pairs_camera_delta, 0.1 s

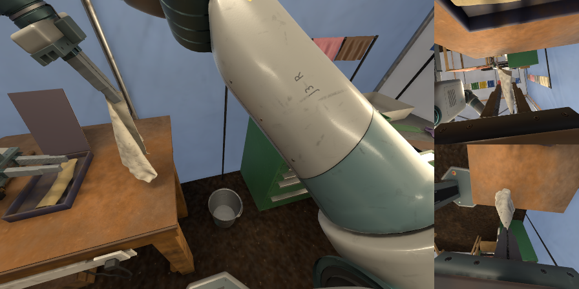R -269 -127 397, 30 57 77, -25 -73 64, 2. L -508 62 483, 95 -4 30, -26 -65 72, 30. Base. Head -15 42. Camera 592, 0 -74 -67

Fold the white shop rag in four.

R: position x=+0 y=+0 z=+0 grip=-2 | base forward=+0 left=+0 turn_left=+0.0 | head pan=+0.1 tilt=+0.0
